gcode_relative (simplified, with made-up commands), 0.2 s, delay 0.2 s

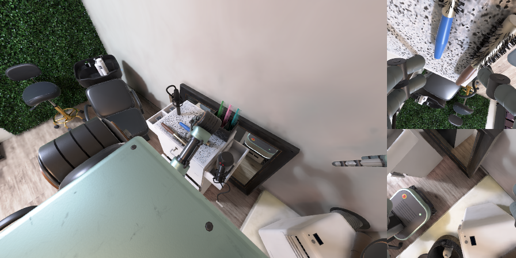R 654 -253 223, 13 37 -92, 75 -64 -15, 126, tips 0 -75 146, 12 74 147, -12 74 147. L 424 359 117, 15 57 -81, -93 -20 -32, 56, tips 0 37 145, 12 -36 146, -12 -36 146. Camera 109 49 699, 44 40 -80, 67 -74 0

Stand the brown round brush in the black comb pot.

T2 G91 G1 X-15.8 Y7.2 Z-8.8 A2.4 B2.8 C-2.6 S60.3
